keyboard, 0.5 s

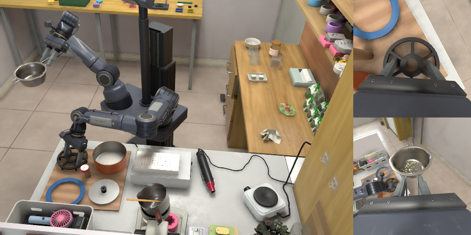R -567 752 1256, -42 61 -67, -85 0 53, 33. L -459 1132 1020, -25 91 -33, -80 0 61, 80. Base. Camera 1165, 2 65 76, 100 -3 0

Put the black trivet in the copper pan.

R> x10 L> f3 x31
